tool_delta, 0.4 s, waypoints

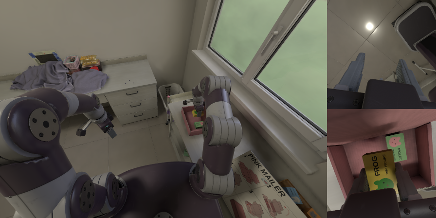R 261 705 524, 22 98 2, 14 -1 -99, 47. L -281 546 284, -1 100 0, 74 1 -67, 60. Base. Camera 840, 0 78 62, 100 0 0

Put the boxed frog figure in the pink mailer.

R514451518501503497498 L500500500 B500500500
